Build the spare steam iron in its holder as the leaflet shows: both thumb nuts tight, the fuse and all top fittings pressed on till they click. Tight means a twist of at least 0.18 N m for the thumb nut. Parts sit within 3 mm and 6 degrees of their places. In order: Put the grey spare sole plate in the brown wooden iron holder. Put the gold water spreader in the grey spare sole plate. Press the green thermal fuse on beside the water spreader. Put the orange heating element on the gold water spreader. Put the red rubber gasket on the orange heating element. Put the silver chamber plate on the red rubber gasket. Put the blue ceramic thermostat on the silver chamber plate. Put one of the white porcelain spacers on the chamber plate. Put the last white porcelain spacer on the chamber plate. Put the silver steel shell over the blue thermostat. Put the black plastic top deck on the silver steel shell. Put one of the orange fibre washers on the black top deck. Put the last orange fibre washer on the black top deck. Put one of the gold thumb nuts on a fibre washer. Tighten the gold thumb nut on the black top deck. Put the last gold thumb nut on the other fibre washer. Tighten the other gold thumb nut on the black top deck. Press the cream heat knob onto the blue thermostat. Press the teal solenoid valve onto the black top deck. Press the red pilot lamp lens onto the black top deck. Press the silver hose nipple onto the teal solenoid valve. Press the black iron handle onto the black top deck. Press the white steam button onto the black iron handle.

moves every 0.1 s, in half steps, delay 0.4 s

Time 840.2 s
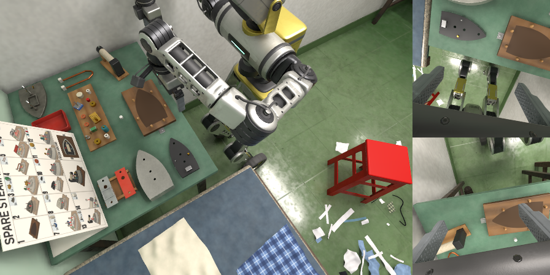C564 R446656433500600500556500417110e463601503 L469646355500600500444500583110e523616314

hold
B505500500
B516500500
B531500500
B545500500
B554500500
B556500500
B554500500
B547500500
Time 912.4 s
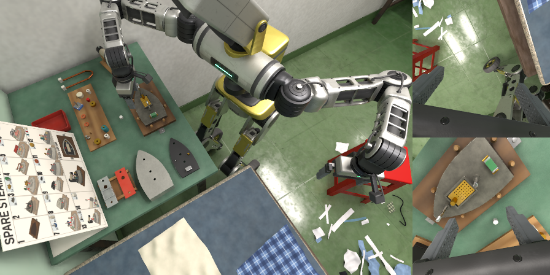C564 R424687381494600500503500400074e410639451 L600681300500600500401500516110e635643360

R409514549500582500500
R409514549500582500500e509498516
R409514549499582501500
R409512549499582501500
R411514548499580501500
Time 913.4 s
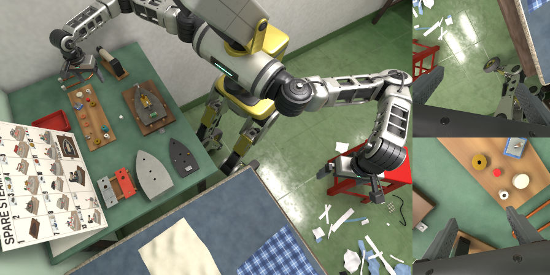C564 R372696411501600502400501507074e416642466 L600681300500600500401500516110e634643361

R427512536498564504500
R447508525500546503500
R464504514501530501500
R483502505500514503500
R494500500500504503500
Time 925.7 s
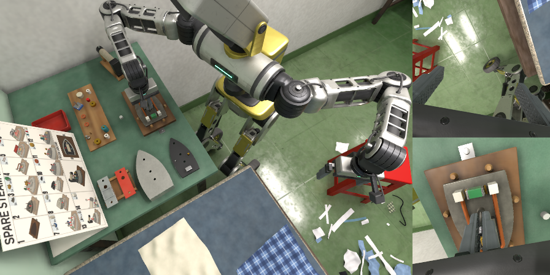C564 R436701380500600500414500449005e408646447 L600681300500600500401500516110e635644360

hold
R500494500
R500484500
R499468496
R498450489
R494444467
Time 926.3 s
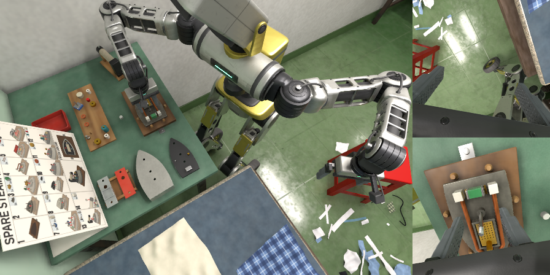C564 R436701380500600500414500449055e408646447 L600681300500600500401500516110e635644360

R488450440
R482466416e491476415
R478486397
R475504386
R476518383
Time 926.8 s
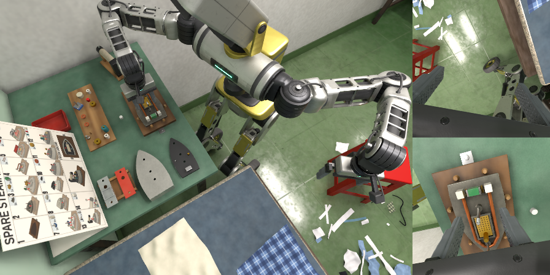C564 R435691377500600500414500449055e408642443 L600681300500600500401500516110e635644360

R476524383
R474524385
R474524385
R476526383
R475524389
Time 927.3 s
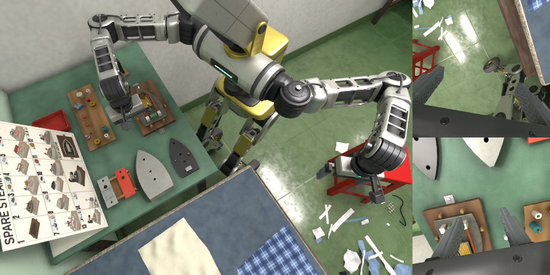C564 R429688349500600500414501449055e407640417 L600681300500600500401500516110e635644360

R478522400
R481518422
R486514444
R491508467
R495504486
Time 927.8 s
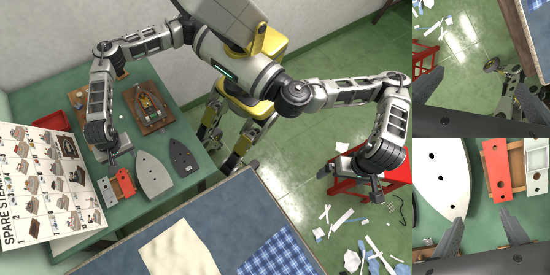C564 R423694317501600501414501449055e417642389 L600681300500600500401500516110e635644360

hold
hold
hold
R500516500
R500532500
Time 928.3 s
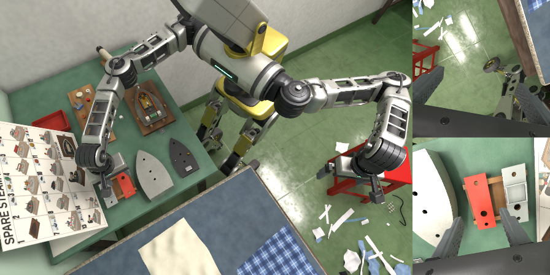C564 R420697304500600500414500449055e428644376 L600681300500600500401500516110e635644360

R500550500
R500558500
R500548500
R500532500
R500516500
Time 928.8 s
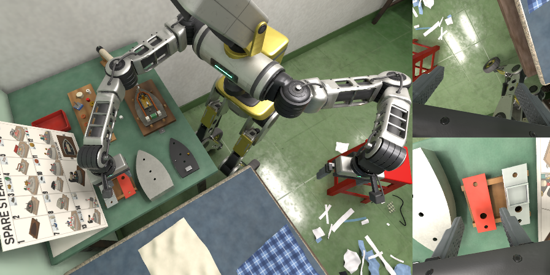C564 R420700304500600500414500449055e428645376 L600681300500600500401500516110e635644360

hold
hold
R500498500500500500460
R500498500500500500460
R500500500500500500460
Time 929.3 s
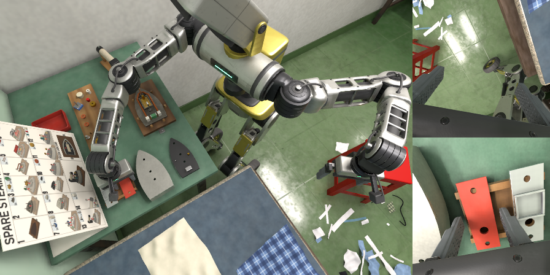C564 R420711304500600500414500449055e428651376 L600681300500600500401500516110e635644360

R500500500500500500490
R500498500500500500490
R500488500500500500490
R500476503
R502458517
R504446537
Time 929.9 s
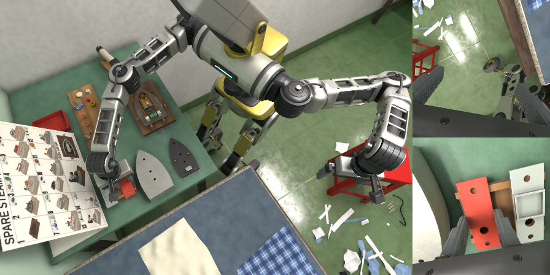C564 R420711304500600500414500449039e428651376 L600681300500600500401500516110e635644360

R508446567
R511454591501500499500
R513462608
R516472617
R516478622
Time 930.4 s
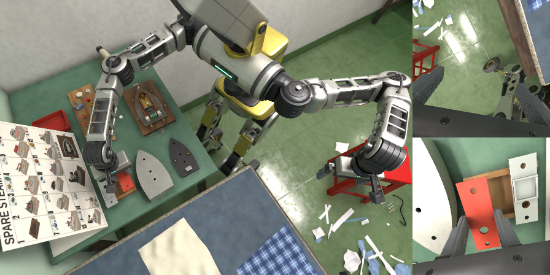C564 R421701310500600499414499449039e424646380 L600681300500600500401500516110e635644360

R516480625e471484609
R516482625
R517482624
R517482624
R514484624501502499500
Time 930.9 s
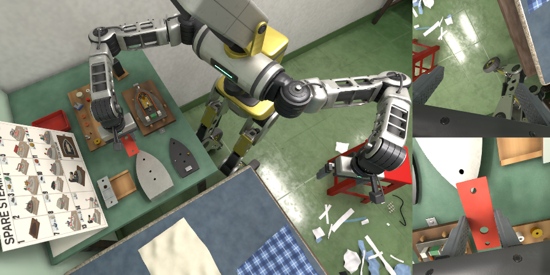C564 R424692340500600499414499449039e409642408 L600681300500600500401500516110e635644360

R515488615
R514494605
R510504578
R505512550
R503510524
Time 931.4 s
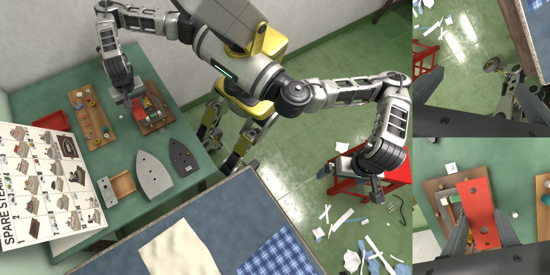C564 R428687374500600499414499450039e407641440 L600681300500600500401500516110e635644360

hold
hold
hold
R500502500
R499506501
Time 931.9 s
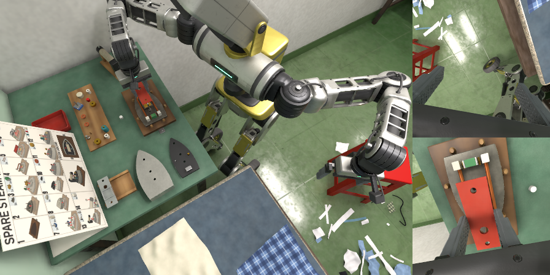C564 R430688389500600500414500450039e413642459 L600681300500600500401500516110e635644360

R499508501
R499510499
R500510500
R500510500
R500508500
R500506500
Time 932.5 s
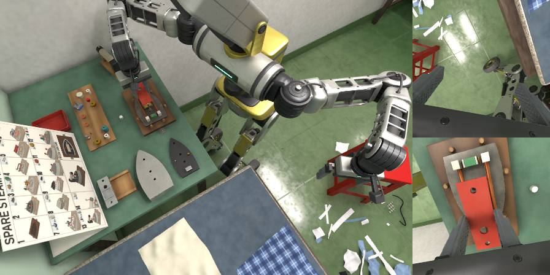C564 R430690390500600500414500450039e413643459 L600681300500600500401500516110e635644360

R500506500
R500510500
R500510500
R500510500
R500512500
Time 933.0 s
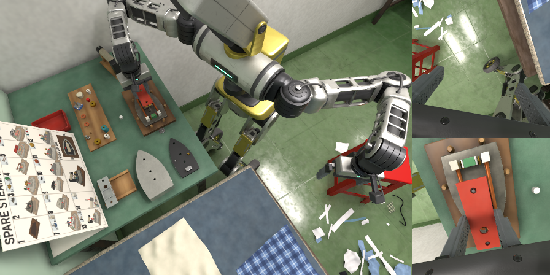C564 R430692390500600500414500450039e413643459 L600681300500600500401500516110e635644360

R499512501
R499510501
R500510500
R501512499
R500512500
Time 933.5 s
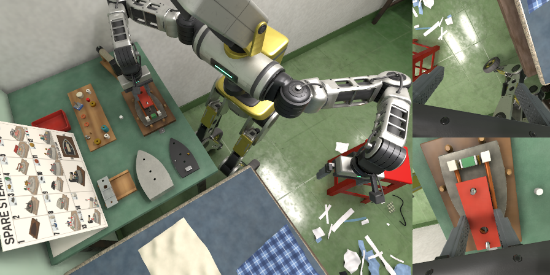C564 R430695390500600500414500450039e413644460 L600681300500600500401500516110e635644360

R500510500
R500510500
R500512500
R500512500
R500510500
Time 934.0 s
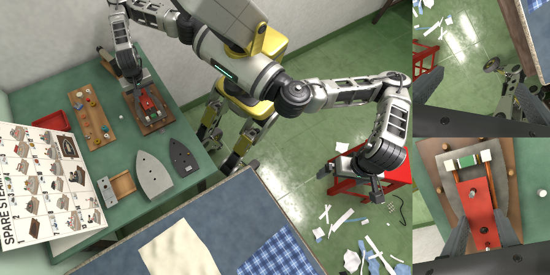C564 R430698390500600500414500450039e413645460 L600681300500600500401500516110e635644360

R500510500
R500512500
R500512500
R500510500
R500510500
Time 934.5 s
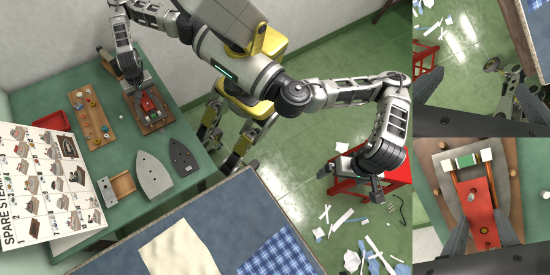C564 R430701390500600500414500450039e413646460 L600681300500600500401500516110e635644360

R500510500
R500510500
R500508500
R500500500
hold
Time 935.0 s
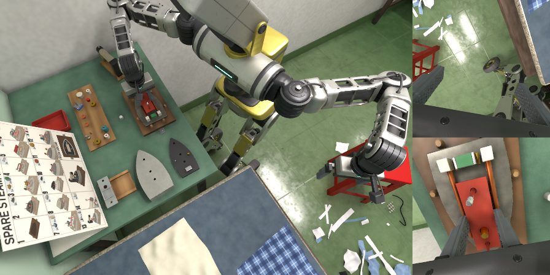C564 R430705390500600500414500450039e413647460 L600681300500600500401500516110e635644360

hold
hold
hold
hold
R500500500500500500514
R500500500501500501509
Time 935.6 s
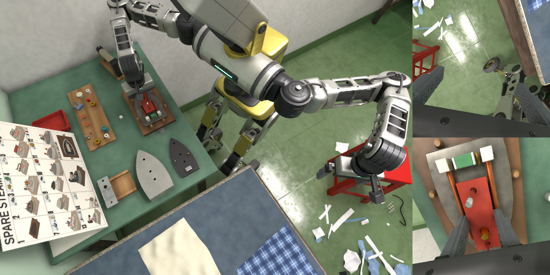C564 R430705390500600500414500450039e413647460 L600681300500600500401500516110e635644360

hold
R500494500
R500484500
R500470500
R500456500
R500444500
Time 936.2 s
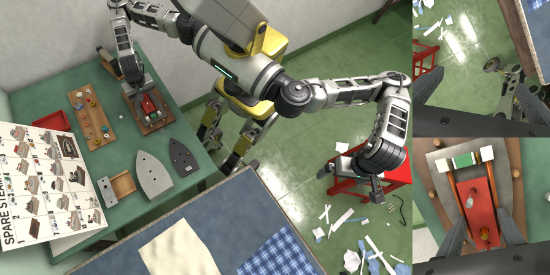C564 R430705390500600500414500450048e413647459 L600681300500600500401500516110e635644360

R500438500
R500448500
R500464500
R500480500
hold
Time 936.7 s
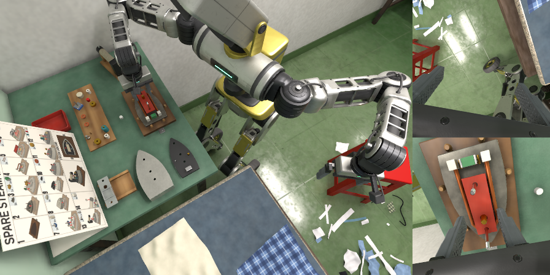C564 R430693390499600500414500450048e413645459 L600681300500600500401500516110e635644360

hold
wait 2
R500500500 B500500502
B500500513
B500500531
R500500497 L501500501 B500500547
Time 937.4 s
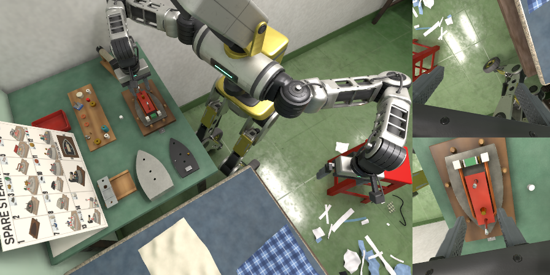C564 R430686390500600500414500450048e412643458 L600681300500600500401500516110e635644360

B500500557
L501500501 B500500559
B500500553
B500500541
B500500524
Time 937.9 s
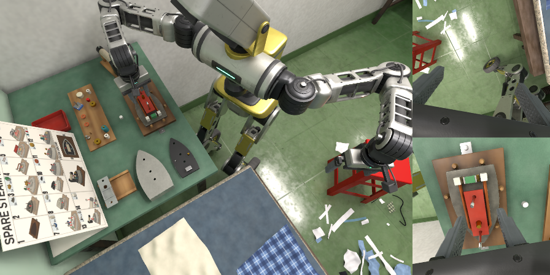C564 R432686379500600500420500441048e408643448 L610681308500600500400500505110e637644369

L499500499
R500500503 L497500497
hold
hold
hold
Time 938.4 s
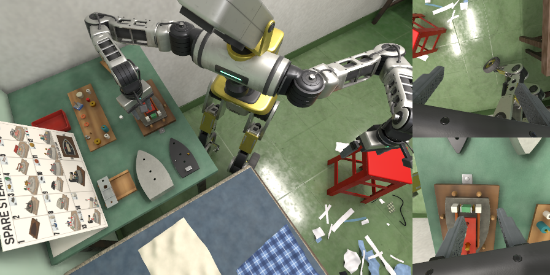C564 R436686364499600500429500429048e401643426 L623681321500600500401500490110e641644389

R493502487500502500507
R485504470
R479508448500504500500
R470510430500508500500
R462514412500510500500
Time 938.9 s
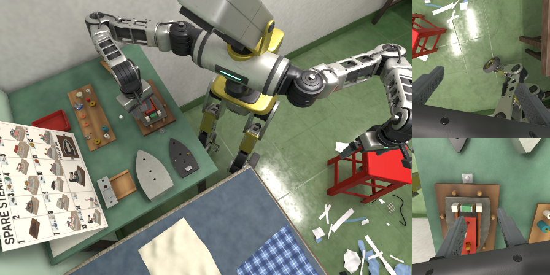C564 R436686365499600500429500429048e401643427 L623681321500600500401500490110e641644388

R457516401500510500500
R455514397499510501500
R454514395499510501500e511498424
R452516397499510501500
R452514397499510501500
